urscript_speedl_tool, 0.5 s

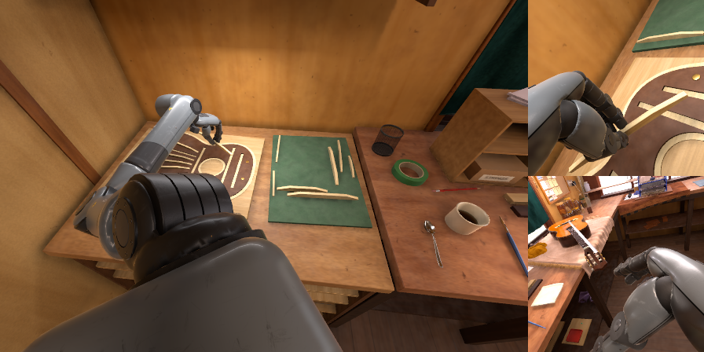R 521 232 -287, 14 65 75, 98 3 -21, 96, tips 17 -13 122, 29 106 123, 6 107 125, -18 107 121. L -191 528 658, 2 100 6, -65 6 -75, 2, tips 17 -36 123, 24 -54 125, 6 -55 124, -13 -42 57. Base. Head 62 48. Camera 1477, 0 75 67, 100 0 0

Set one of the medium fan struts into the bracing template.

speedl(in_tool([0.000, 0.000, 0.000, 0.00, 0.00, 0.00]), a=5) # right
rq_move(0) # right
set_thumb([0.000, 0.000, 0.000]) # right
set_index([0.000, 0.000, 0.000]) # right
set_middle([0.000, 0.000, 0.000]) # right
set_ring([0.000, 0.000, 0.000]) # right
speedl(in_tool([-0.207, 0.152, 0.002, -0.02, -0.05, -0.49]), a=5) # left
rq_move(255) # left
set_thumb([0.000, 0.000, 0.000]) # left
set_index([0.000, 0.000, 0.000]) # left
set_middle([0.000, 0.000, 0.000]) # left
set_ring([0.000, 0.000, 0.000]) # left
set_base([0.000, 0.000, 0.000])
set_head([0.00, 0.00])
